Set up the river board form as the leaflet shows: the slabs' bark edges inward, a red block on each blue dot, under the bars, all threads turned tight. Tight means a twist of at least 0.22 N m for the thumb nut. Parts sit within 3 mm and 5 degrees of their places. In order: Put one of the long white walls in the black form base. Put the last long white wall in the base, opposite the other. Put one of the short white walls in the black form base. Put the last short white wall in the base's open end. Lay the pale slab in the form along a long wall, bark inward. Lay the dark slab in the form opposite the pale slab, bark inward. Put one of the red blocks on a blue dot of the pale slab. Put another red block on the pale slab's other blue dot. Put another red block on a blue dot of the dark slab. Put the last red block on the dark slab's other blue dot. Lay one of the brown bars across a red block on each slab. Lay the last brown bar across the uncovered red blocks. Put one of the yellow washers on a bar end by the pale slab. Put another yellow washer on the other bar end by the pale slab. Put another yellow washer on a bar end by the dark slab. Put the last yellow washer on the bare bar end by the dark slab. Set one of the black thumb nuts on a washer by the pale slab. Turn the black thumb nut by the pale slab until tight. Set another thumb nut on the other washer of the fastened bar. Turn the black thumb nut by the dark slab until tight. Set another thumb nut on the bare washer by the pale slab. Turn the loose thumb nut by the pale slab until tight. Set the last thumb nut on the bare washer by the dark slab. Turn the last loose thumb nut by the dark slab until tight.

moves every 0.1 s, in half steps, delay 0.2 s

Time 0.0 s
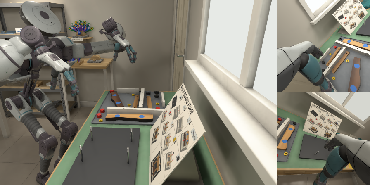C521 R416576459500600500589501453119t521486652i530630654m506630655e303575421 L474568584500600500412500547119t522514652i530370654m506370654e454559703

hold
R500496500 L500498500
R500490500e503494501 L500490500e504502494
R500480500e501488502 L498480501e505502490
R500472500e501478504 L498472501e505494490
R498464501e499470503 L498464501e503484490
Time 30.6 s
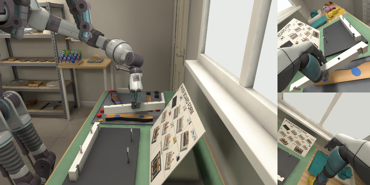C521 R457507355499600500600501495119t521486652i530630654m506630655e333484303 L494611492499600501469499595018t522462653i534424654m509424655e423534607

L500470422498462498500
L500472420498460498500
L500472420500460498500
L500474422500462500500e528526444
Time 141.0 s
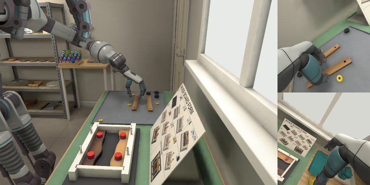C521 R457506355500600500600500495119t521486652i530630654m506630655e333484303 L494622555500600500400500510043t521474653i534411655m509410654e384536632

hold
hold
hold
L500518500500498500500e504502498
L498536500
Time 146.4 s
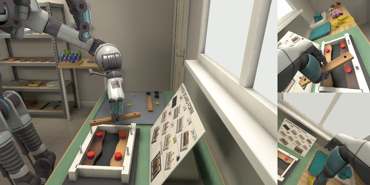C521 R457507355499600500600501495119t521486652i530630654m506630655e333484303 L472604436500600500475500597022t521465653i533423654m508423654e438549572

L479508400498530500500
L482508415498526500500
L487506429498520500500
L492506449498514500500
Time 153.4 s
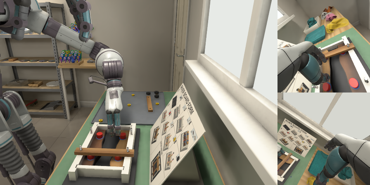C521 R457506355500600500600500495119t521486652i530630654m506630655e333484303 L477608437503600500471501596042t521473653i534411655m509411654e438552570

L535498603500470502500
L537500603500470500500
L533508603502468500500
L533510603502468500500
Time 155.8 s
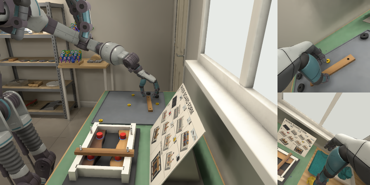C521 R457506355500600500600500495119t521486652i530630654m506630655e333484303 L517622558499600500400499500042t521473653i534411655m509411654e398542622

hold
hold
hold
hold
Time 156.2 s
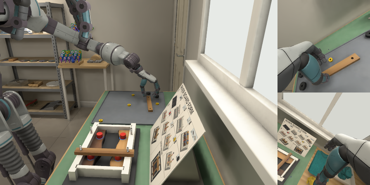C521 R457506355500600500600500495119t521486652i530630654m506630655e333484303 L517622558500600500400500500042t521473653i534411655m509411654e398542622

L500520500500498500500
L498538502
L498544502
L500536500500500498500
L500530498
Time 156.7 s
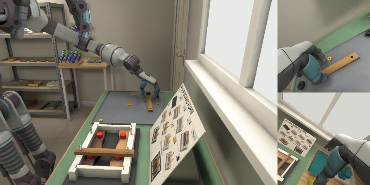C521 R457507355500600500600500495119t521486652i530630654m506630655e333484303 L517628558499600500400499499042t521473653i534411655m509411654e398545621

L500524500e502504496
hold
L500504500
hold
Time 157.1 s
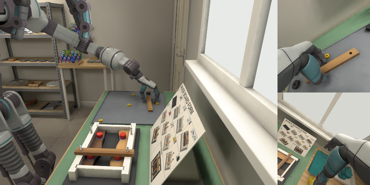C521 R457506355500600500600500495119t521486652i530630654m506630655e333484303 L517633558500600500400500499042t521473653i534411655m509411654e398546620

Lt500496500i500504500m500503500
Lt500494500i500505500m500504500
Li500505500m500504500
Lt500495500i500505500m500504500
Lt500496500i500505500m500504500
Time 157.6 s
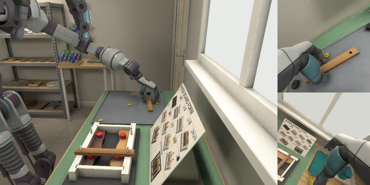C521 R457506355500600500600500495119t521486652i530630654m506630655e333484303 L517633558500600500400500499035t521470653i534415655m509414654e398546620

Lt500496500i500505500m500504500
Lt500495500i500505500m500504500
Lt500495500i500500499m500504501
Lt500499500i500499500m500504501
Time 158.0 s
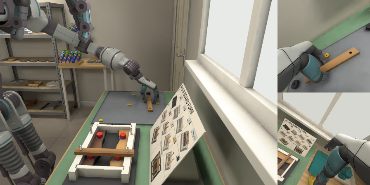C521 R457506355500600500600500495119t521486652i530630654m506630655e333484303 L517633558500600500400500499026t521466654i534420655m509419654e398546620

Lt500494498i499504499m500501499
Lt501484496i499509499m499506497
Lt502475492i498513496m499510495
Lt503473491i498514496m499511495
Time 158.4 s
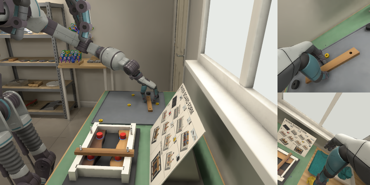C521 R457507355500600500600500495119t521486652i530630654m506630655e333484303 L517633558500600500400500499024t521465653i534421655m509421654e398546620

Lm499512495
Lt503474492
hold
hold
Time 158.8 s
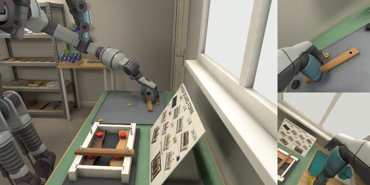C521 R457506355500600500600500495119t521486652i530630654m506630655e333484303 L517633558500600500400500499022t521464653i533421655m509421654e398546620

L496486494500502500500
L493474483500506500500
L487468461500516500500
L478472440500524500500
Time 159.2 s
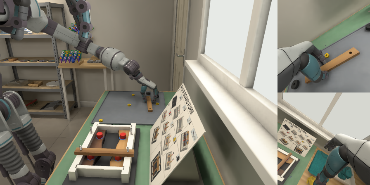C521 R457506355500600500600500495119t521486652i530630654m506630655e333484303 L516630557500600500400500501022t521464653i533421655m509421654e398545620

L472472422500532500500
L470472412500536500500
L469472408500538500500e521490493
L467472405498538500500e525488492
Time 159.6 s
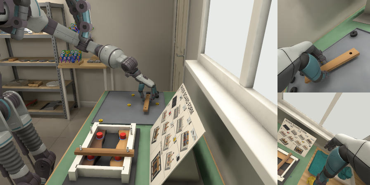C521 R457506355500600500600500495119t521486652i530630654m506630655e333484303 L512625544501600501402501519022t521464653i533421655m509421654e399544620

L467472407498538502500
L467474407498538502500
L467476405498538502500
L467478405498538502500
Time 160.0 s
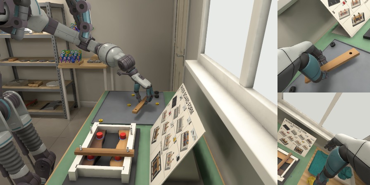C521 R457506355500600500600501495119t521486652i530630654m506630655e333484303 L504618522501600500412501548022t521464653i533421655m509421654e404542618

L469478406500538500500
L469478406500538500500e540496471
L467478407498538502500
L467480407498538502500
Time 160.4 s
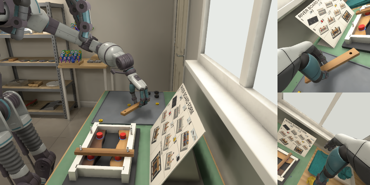C521 R457506355499600500600501495119t521486652i530630654m506630655e333484303 L498614504501600500427501568022t521464653i533421655m509421654e412543612

L467482407498538502500
L467482405498538502500
L469484406500536502500
L467486405500536500500e548500443
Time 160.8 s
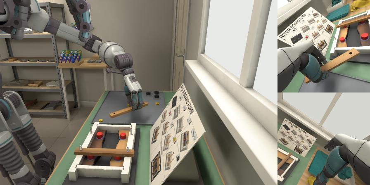C521 R457506355499600500600501495119t521486652i530630654m506630655e333484303 L490610485501600499449501586022t521464653i533421655m509421654e421543603

L469484408498538500500
L466486409498538502500
L466490409500536502500
L470492414500534500500
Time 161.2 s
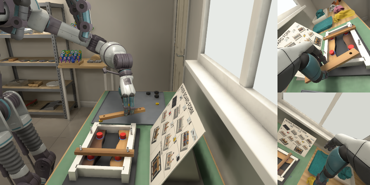C521 R457506355500600500600500495119t521486652i530630654m506630655e333484303 L484607465501600499474501597022t521464653i533421655m509421654e431544591

L475496424500530500500
L476504436498526502500
L483508455498518502500e519504459
L488508469500512500500
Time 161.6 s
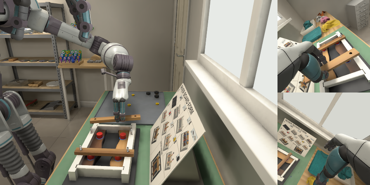C521 R457507355499600500600501495119t521486652i530630654m506630655e333484303 L477606447500600499498501600022t521464653i533421655m509421654e438546577

L495504484500508500500
L497502492
L500500498
hold
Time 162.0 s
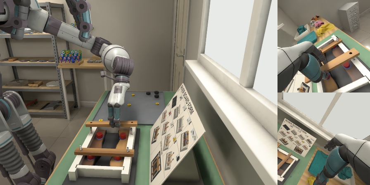C521 R457506355500600500600500495119t521486652i530630654m506630655e333484303 L475608441500600499507501600022t521464653i533421655m509421654e440546573

L500500500t502475492i498515495
hold
hold
L498502502500500504500
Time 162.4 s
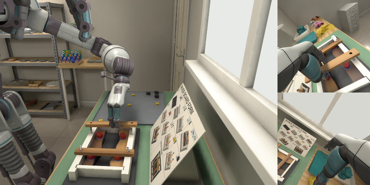C521 R457506355500600500600500495119t521486652i530630654m506630655e333484303 L475608441500600498506502600022t521464653i533422655m509421654e440546573

L496504504498500506500
L496508504
L498512502
L500514498
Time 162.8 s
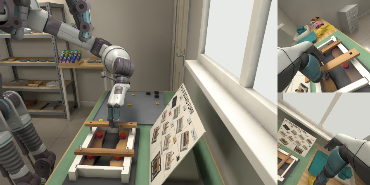C521 R457507355500600500600500495119t521486652i530630654m506630655e333484303 L474609442497600497506503600022t521464653i533422655m509421654e439547573

L500512496
L500508498
L500506500
L500504502
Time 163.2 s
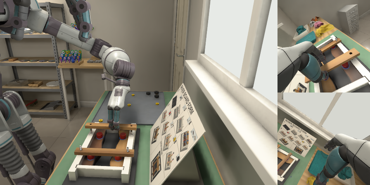C521 R457507355500600500600500495119t521486652i530630654m506630655e333484303 L474611441497600497506503600022t521464653i533422655m509421654e439548572

hold
hold
hold
L500512500
L500524500
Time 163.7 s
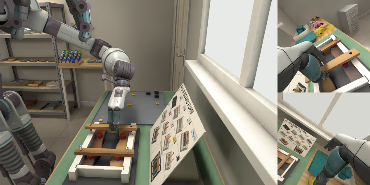C521 R457506355500600500600500495119t521486652i530630654m506630655e333484303 L474612442497600497506503600022t521464653i533422655m509421654e438548573

L500530500
L500526500
L500520500
L500514500
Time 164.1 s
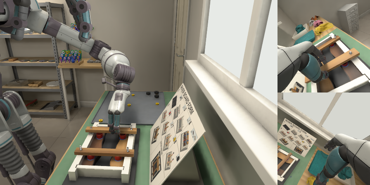C521 R457506355500600500600500495119t521486652i530630654m506630655e333484303 L474618442497600498506503600022t521464653i533422655m509421654e437551572

L500506500
hold
hold
Lt502481495i499511497m500509497
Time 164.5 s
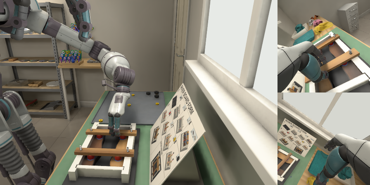C521 R457507355500600500600500495119t521486652i530630654m506630655e333484303 L474619442497600497506503600022t521464653i533421655m509421654e437552571

Lt501494499i500504499m500503499
Lt500501500i500499500m500499500
hold
Li500499500m500499500
Lt500500499
Lt500502500i500497500m500497500
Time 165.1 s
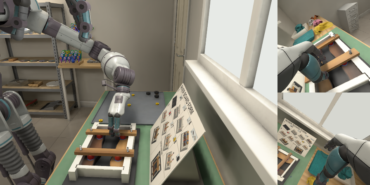C521 R457506355500600500600500495119t521486652i530630654m506630655e333484303 L474619442497600497506503600027t521466653i534419655m509419654e437552571

Lt500505500i500494500m500495500
Li500495499
Lt501502500i500498500m500498500
hold
Lt501499500i500501500
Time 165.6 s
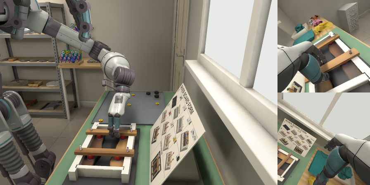C521 R457506355500600500600500495119t521486652i530630654m506630655e333484303 L474619442497600497506503600036t521470653i534414655m509414654e437552571

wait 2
L500484500
L500470500
L500476500
L498496500500498500500
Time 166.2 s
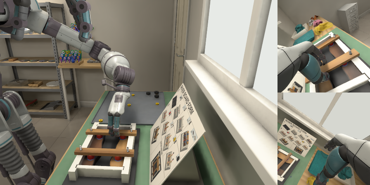C521 R457506355500600500600500495119t521486652i530630654m506630655e333484303 L474616442497600497506503600034t521469653i534415655m509414654e437550572

hold
hold
hold
Lt500501501i500497501m500501500
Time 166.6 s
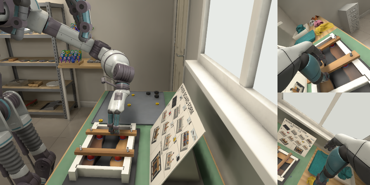C521 R457506355500600500600500495119t521486652i530630654m506630655e333484303 L474615442498600497505503600034t521469653i534415655m509414654e437550572

Lt499510502i498486503m499509495
Lt500526502i494474502m498526473
Lt500535500i494466499m499528454
Lt501531497i492471496m500516453
Lt500520496i493483495m501505468
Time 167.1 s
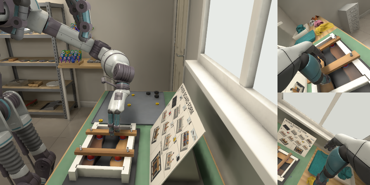C521 R457506355500600500600500495119t521486652i530630654m506630655e333484303 L474615442498600497505503600059t521494656i529388657m507441626e437550572

Lm501501486
Lt500504499m501501494
hold
Lt500495501i499501500
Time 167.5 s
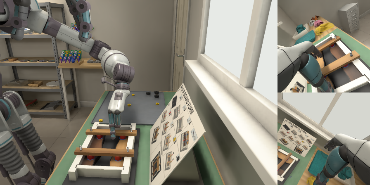C521 R457506355500600500600500495119t521486652i530630654m506630655e333484303 L474615442498600497505503600083t521514652i522376654m509445593e437550572

L503496514t500490501i499504500
L505488536t500488501i500507500e498484530
L510484563t500489500i500507499
L512482581t500489500
L513486597502500500500t500489500i500506499
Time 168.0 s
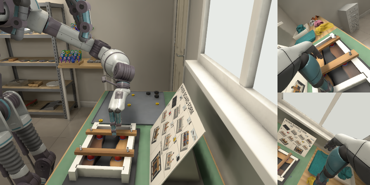C521 R457507355500600500600500495119t521486652i530630654m506630655e333484303 L475614447498600498505503600067t521502653i521384656m509445593e436548578

L514492607t500490499i500508500
L516500611t500490494i500510496e461476575
L518504614500500500500t502489486i501510490e459474571
L518506614t502490482i502509485e457476567
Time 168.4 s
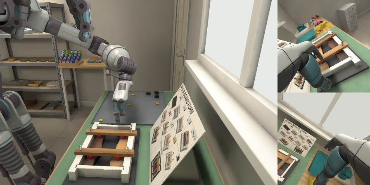C521 R457506355500600501600500495119t521486652i530630654m506630655e333484303 L478611471498600498505502600045t522487651i521396654m509445593e429543594

L516508613t502494487i503508485e458480561
L516510613502500500500t501494494i502508491
L518508614t500494498i501509496
L516510611t500497499i500503499
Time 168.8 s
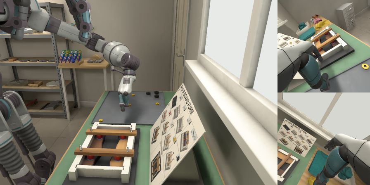C521 R457507355500600501600500495119t521486652i530630654m506630655e333484303 L482613495499600498505502600028t524476634i525409636m509445593e419539608

L516512611i501504500e463480543
L516514611502500500500e465478540
L518512614t500497500e465480536
L516512613e466484532
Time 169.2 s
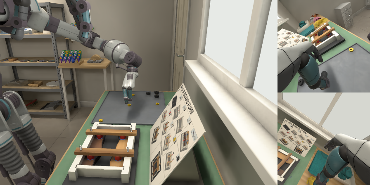C521 R457507355500600500600500495119t521486652i530630654m506630655e333484303 L485615516499600498505502600022t524472633i525414635m509445593e410535618

L516514611502500500500t500496499i500505498m500500499e470486528
L516518611t500499500i500501500m499500500e474488522
L518516612i500501500e476490520
L516516611t500499501i500498501m500500501e479492517
